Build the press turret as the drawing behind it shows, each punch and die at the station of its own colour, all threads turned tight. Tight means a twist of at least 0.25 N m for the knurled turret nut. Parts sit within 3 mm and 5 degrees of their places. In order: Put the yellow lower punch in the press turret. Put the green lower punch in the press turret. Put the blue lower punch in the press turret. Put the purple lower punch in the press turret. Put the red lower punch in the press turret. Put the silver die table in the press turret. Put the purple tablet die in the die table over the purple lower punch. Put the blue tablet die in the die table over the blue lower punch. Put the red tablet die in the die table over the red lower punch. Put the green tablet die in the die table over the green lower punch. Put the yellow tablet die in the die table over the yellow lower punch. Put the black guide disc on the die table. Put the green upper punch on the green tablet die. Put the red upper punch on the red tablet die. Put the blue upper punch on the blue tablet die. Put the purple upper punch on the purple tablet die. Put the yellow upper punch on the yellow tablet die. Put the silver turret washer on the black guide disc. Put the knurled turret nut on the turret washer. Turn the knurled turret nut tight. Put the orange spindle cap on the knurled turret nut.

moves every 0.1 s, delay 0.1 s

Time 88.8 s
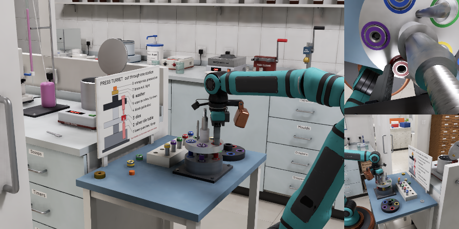C514 R544624632501600500504500600030

hold
hold
R500497500
R500487500
R500474500
R499455500
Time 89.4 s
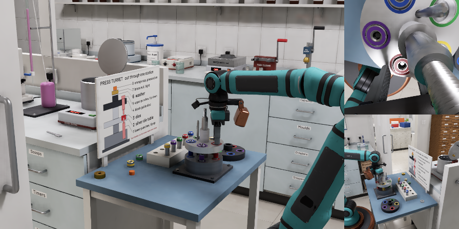C514 R544621632501600500504500600039

R498439501500499500500
R495429502500497502500
R491426503500494503500
R484431506500492504500
R476441510499490505500
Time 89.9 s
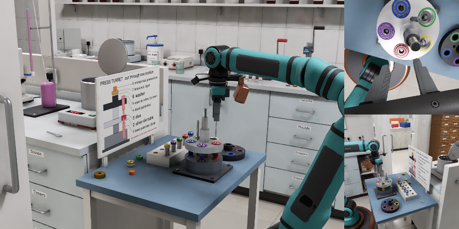C514 R542597633499600500500500600039

R464465515499490505500
R455489520499489506500
R447515523499489506500
R444531524499488506500
R442540524499488506500
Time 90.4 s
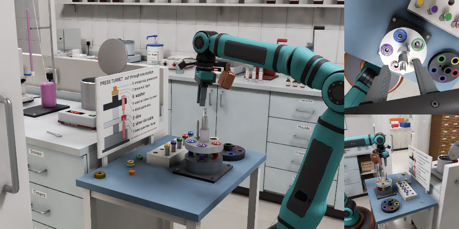C514 R526589640492600498485500599039

R442543524499488507511
R442544524499488507500
R442545525498488507500
R442545524498488507500
R442545525498488506500
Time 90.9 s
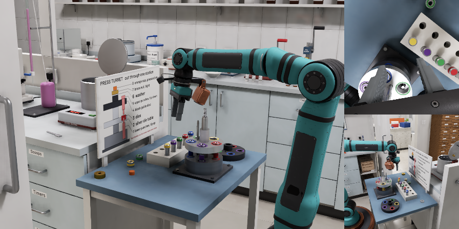C514 R500608651484598493467501594050

R442545524498488506500
R442545525498489506500
R443547524498492505500
R446548523499495504500
R453549519
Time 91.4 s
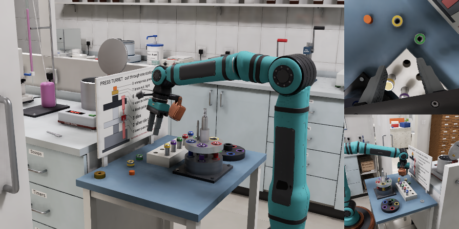C514 R479625661479597488455501589050

R463547515
R476540510
R487530506
R494518503
hold
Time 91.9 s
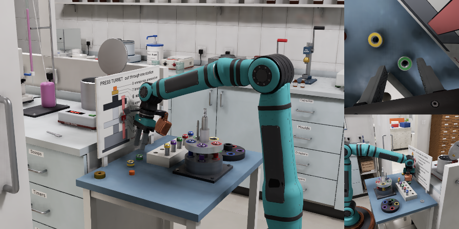C514 R467641666477597488453500589050

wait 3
R501499499
hold
hold
R502499500
hold
hold
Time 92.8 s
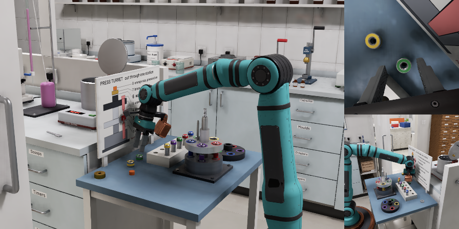C514 R466643666477597488454500589050

hold
hold
R500505500
R499512500500499500500
R499517500
R500518500
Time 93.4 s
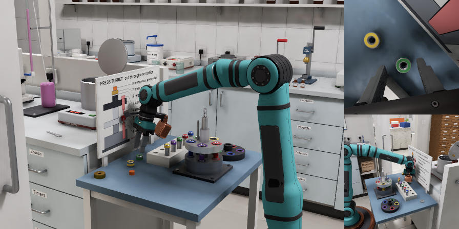C514 R466644666477597488453500588050

R501515500
R501511500
hold
hold
R501500499
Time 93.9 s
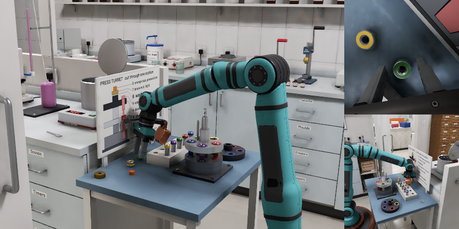C514 R466651667477597488453500588050

R501499499500500500460
R501499499500500500460
R500499500500500500460
R500499500500500500471
R500498500
